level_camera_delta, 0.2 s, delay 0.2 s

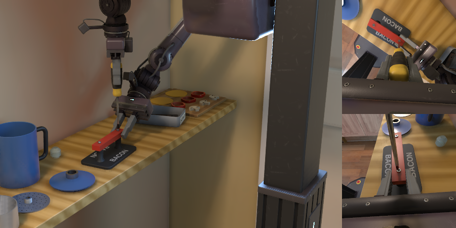R -145 598 1520, -35 55 -76, -91 0 43, 25. L -146 433 1513, 0 100 0, -4 0 100, 28. Base. Camera 1500, 0 33 94, 100 -1 0

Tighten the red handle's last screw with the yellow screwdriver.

R500501500501500500476 L499499502500397500472 B500500500
